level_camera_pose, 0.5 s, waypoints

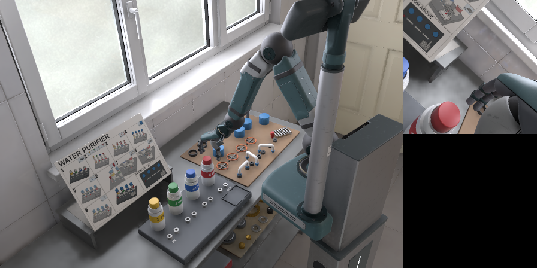R -27 999 1283, -2 100 0, -78 -2 63, 72, tips 15 3 125, 21 90 126, 5 90 125. Base. Camera 1166, -4 57 82, 100 6 0
R493750571498600500422498563072t500500500i500500500m500500500 B500500500

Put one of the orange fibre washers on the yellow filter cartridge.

R506780596500600500437500577072i500501500
